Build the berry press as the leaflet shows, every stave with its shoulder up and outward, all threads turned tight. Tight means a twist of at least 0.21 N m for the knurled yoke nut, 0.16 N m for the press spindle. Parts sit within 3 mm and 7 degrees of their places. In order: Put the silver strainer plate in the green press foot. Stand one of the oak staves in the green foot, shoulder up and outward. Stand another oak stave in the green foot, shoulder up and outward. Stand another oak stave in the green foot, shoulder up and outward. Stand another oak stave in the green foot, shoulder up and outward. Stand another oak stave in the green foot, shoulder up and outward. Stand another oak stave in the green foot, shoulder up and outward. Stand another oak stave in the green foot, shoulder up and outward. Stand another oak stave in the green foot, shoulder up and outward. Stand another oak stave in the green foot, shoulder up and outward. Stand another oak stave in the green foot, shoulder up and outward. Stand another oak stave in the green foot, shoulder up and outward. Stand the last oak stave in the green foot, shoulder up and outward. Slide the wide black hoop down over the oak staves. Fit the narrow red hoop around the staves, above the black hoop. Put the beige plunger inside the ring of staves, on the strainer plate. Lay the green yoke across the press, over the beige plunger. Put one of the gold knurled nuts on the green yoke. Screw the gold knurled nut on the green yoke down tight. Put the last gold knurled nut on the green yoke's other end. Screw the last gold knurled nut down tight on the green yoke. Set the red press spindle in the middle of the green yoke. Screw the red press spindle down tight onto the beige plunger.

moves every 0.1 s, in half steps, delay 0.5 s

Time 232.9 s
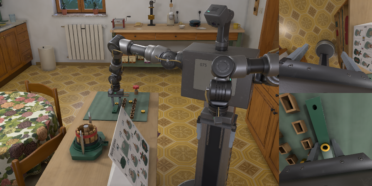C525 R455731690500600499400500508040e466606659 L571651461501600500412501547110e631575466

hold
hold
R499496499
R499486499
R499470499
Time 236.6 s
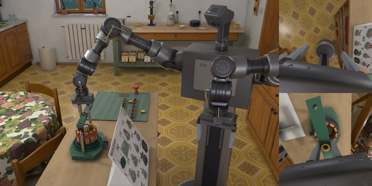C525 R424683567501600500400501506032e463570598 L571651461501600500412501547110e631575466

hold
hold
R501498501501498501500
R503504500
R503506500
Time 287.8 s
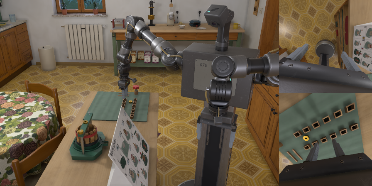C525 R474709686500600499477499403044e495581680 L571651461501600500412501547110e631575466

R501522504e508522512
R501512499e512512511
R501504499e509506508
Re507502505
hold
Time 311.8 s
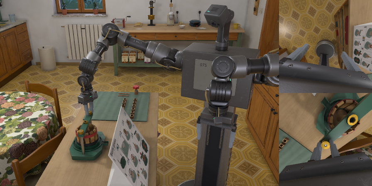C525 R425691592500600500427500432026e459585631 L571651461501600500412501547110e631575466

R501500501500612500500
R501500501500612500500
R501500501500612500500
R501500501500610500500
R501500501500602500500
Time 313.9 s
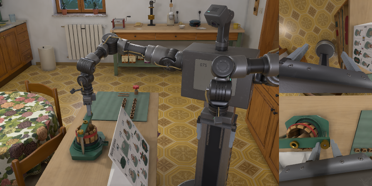C525 R425691592500600500470500595033e457597638 L571651461501600500412501547110e631575466

R500500500500390500500
R500498500500392500500
R500498500500392500500
R501498501500390500500e504466475
R500500500500390500500
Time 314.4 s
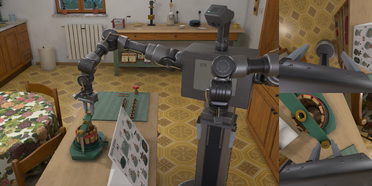C525 R425691592500600500403500526033e458591635 L571651461501600500412501547110e631575466

R500498500499392501500
R500500500499392501500
R500498500500392500500
R503500500500390500500
R501500499500390500500
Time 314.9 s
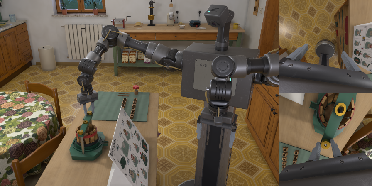C525 R425691592500600500427500432033e459584629 L571651461501600500412501547110e631575466

R500500500500392500500
R500498500499392501500
R500498500499390501500e506478468
R501498501500390500500
R501500501500390500500
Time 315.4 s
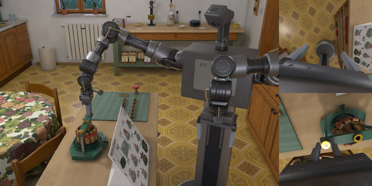C525 R425691592500600500518500402033e460578623 L571651461501600500412501547110e631575466

R500500500500392500500
R500500500500392500500
R500500500500392500500
R500500500500398500500
R500498500500436500500
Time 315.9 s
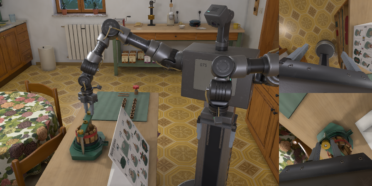C525 R425691592500600500589500454033e461573616 L571651461501600500412501547110e631575466

R501498501500476500500
hold
R500500500500500500484
hold
hold
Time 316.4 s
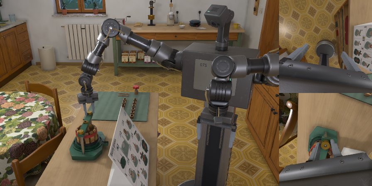C525 R425691592500600500584500554033e462570607 L571651461501600500412501547110e631575466

hold
hold
hold
R503500500500508500500
R503500500500548500500
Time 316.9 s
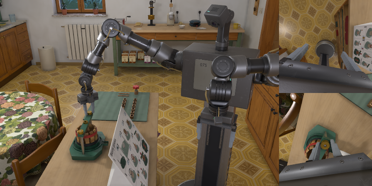C525 R425691592500600500582500558027e462570607 L571651461501600500412501547110e631575466

R503500500500588500500e497506524
R503500500499608499500
R501500501500612500500
R500500500500612500500
R500500500500612500500
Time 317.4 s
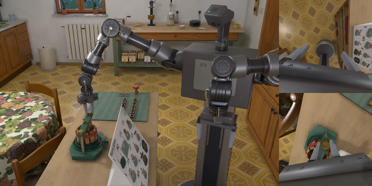C525 R425691592500600500589500546026e462570608 L571651461501600500412501547110e631575466

R500500500500612500500
R500500500500614500500
R500500500500614500500e495518528
R500500500500612500500
R500500500500612500500
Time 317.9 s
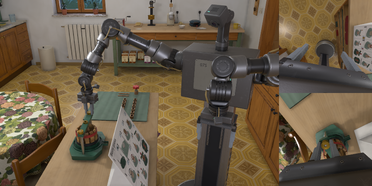C525 R425691592500600500586500449026e461574617 L571651461501600500412501547110e631575466

R499500501500612500500
R499500501500612500500
R500500503500612500500
R500500503500612500500
R500500503500614500500e497522518
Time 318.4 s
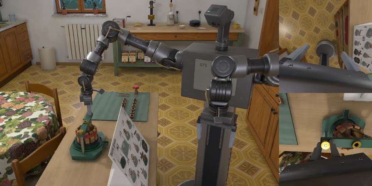C525 R425691592500600500499500400026e459579625 L571651461501600500412501547110e631575466

R500500503500614500500
R500500503500612500500
R500500503500612500500
R500500503500612500500
R501500504500612500500
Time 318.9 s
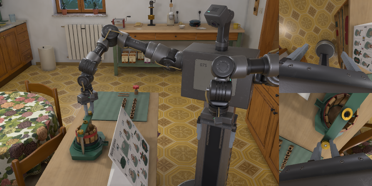C525 R425691592500600500419500441026e459585631 L571651461501600500412501547110e631575466

R503500503500612500500
R503500503500614500500
R503500503500612500500
R503500503500612500500
R503500503499606499500
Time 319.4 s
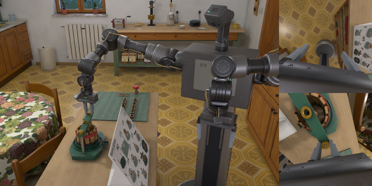C525 R425691592500600500408500539026e458592636 L571651461501600500412501547110e631575466

R503500503499568499500
hold
hold
R504500502500500500500
hold
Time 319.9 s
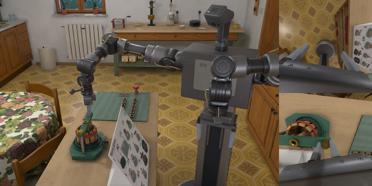C525 R425691592500600500495500600026e457600639 L571651461501600500412501547110e631575466

hold
R504500502500498500510
R504500502500498500507
hold
hold
R499500499500492500500
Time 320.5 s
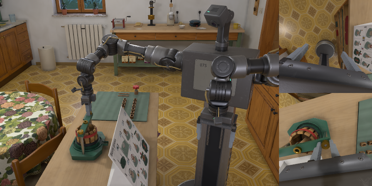C525 R425691592500600500507500600026e457601639 L571651461501600500412501547110e631575466

R499500499500454500500
R500498500500412500500
R501498501500392500500
R500498500500388500500
R500500500500390500500e502466485
